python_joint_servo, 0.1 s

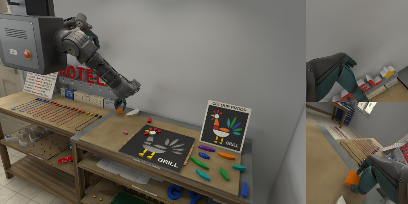R joints 27 35 -40 73 82 -82 -99, 461 -231 67, 1 0 -100, -37 93 0, 19, tips 15 22 124, 14 70 125, 7 44 65, -10 42 57. L joints 82 31 -67 110 53 -98 68, 540 61 481, 0 0 -100, -100 0 0, 96, tips 15 12 123, 21 -106 124, 4 -106 125, -13 -107 122. Torso joints 596. Base. Camera -759 -1003 737, 85 35 -38, 41 -91 7
right.servo_j([0.471, 0.619, -0.704, 1.277, 1.434, -1.425, -1.723])
right.gripper.move(0.019)
right.move_thumb(0.015, 0.022, 0.124)
right.move_index(0.014, 0.070, 0.125)
right.move_middle(0.007, 0.044, 0.065)
right.move_ring(-0.010, 0.042, 0.057)
left.servo_j([1.426, 0.544, -1.175, 1.913, 0.926, -1.711, 1.185])
left.gripper.move(0.096)
left.move_thumb(0.015, 0.012, 0.123)
left.move_index(0.021, -0.106, 0.124)
left.move_middle(0.004, -0.106, 0.125)
left.move_ring(-0.013, -0.107, 0.122)
torso.move(0.596)
base.move(0.000, 0.000, 0.000)

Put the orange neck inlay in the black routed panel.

right.servo_j([0.377, 0.755, -0.640, 1.383, 1.503, -1.423, -1.734])
right.gripper.move(0.005)
right.move_thumb(0.016, 0.038, 0.121)
right.move_index(0.017, 0.055, 0.122)
right.move_middle(0.007, 0.044, 0.064)
right.move_ring(-0.010, 0.042, 0.056)
